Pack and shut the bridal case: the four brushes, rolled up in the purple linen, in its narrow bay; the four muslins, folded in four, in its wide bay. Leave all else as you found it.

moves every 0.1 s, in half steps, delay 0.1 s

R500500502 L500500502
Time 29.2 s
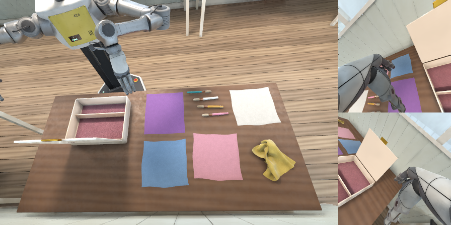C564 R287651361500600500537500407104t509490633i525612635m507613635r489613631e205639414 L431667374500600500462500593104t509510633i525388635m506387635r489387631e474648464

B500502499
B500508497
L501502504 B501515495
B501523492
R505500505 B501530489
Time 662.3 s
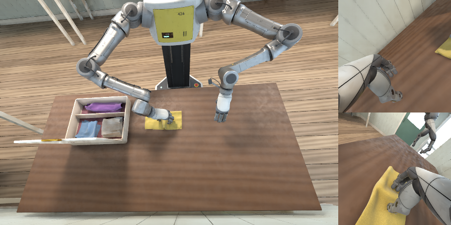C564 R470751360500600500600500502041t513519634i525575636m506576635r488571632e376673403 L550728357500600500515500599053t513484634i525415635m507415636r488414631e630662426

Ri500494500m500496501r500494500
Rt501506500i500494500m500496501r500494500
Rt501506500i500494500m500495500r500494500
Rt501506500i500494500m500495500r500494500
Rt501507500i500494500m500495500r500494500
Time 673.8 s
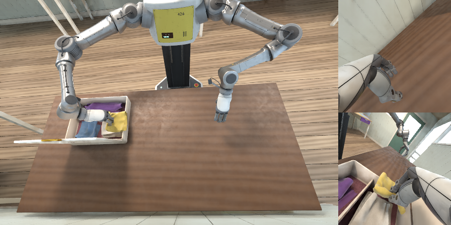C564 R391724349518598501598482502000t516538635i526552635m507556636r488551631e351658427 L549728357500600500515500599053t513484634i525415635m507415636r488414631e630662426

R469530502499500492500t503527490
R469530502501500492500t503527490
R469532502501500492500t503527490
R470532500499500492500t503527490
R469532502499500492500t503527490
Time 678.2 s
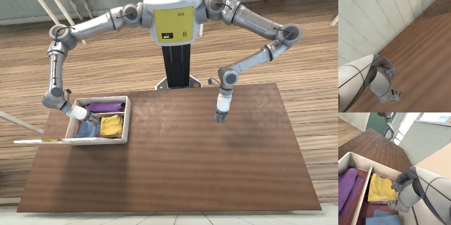C564 R366722351508600497590491458035t514525634i525576635m507577635r488577631e343649442 L549728357500600500515500599053t513484634i525415635m507415636r488414631e630662426

R485494508503530505500t500498500i500502500r500502500
R485496508501530504500m500501500
R485496506501528504500m500501500
R483498508501528504500t500499500
R483500508502530502500t500499500i500501500m500501500e496476518
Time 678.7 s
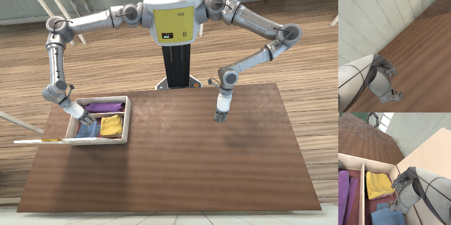C564 R361721352504600498575496434039t514523634i525578635m507578635r488579631e341643449 L549728357500600500515500599053t513484634i525415635m507415636r488414631e630662426

R485502508502530502500
R483502508500528502500t500499500m500501500r500501500
R483502508500528502500
R483502508501530504500t500499500m500501500
R483504506501530504500
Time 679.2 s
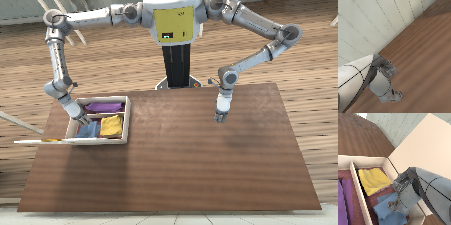C564 R356722354501600499554499416041t514522634i525579635m507580635r488580631e340638454 L549728357500600500515500599053t513484634i525415635m507415636r488414631e630662426

R483504506502528502500t500499500i500501500r500501500
R483506508502528502500
R483508508502530502500
R485510508502528502500
R487512508502524502500
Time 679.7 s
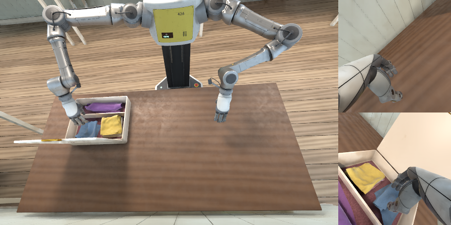C564 R351723356500600502529502404043t514522634i525580635m507580635r488581631e340636458 L549728357500600500515500599053t513484634i525415635m507415636r488414631e630662426

R487512506502522500500
R491510505502516500500
R496506501502510502500
R498504502
R500502502500502500500
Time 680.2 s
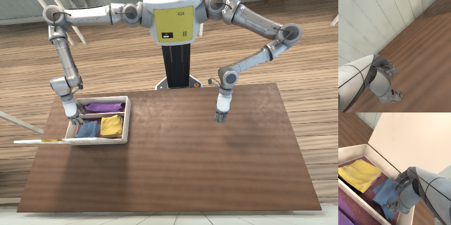C564 R349726356499600504516504401043t514522634i525580635m507580635r488581631e340636458 L549728357500600500515500599053t513484634i525415635m507415636r488414631e630662426

hold
hold
R502494502
R504486501
R506472497500502500500
